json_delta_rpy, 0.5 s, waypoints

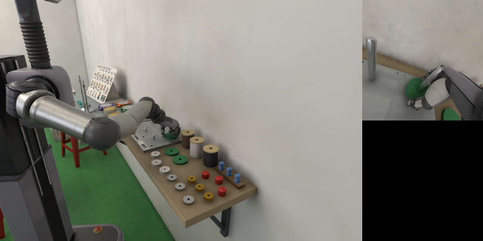R 509 64 29, -1 30 -95, 100 4 1, 33, tips 12 7 105, 12 68 105, 5 38 52, -9 37 47. Base. Camera 491 -835 462, 7 92 -38, 100 -7 -1

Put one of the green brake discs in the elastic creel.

{"arm": {"position": {"x": -0.1, "y": -0.3, "z": -2.6}, "rotation": {"roll": 0.1, "pitch": 0.0, "yaw": 0.0}, "grip": 0.23, "thumb": {"thumb_x": 0.5, "thumb_y": 2.0, "thumb_z": 0.0}, "index": {"index_x": 0.1, "index_y": -1.9, "index_z": 0.0}, "middle": {"middle_x": 0.0, "middle_y": 0.0, "middle_z": -0.1}, "ring": {"ring_x": 0.0, "ring_y": -0.9, "ring_z": -0.1}}, "base": {"forward": 0.0, "left": -0.3, "turn_left": 0.0}}
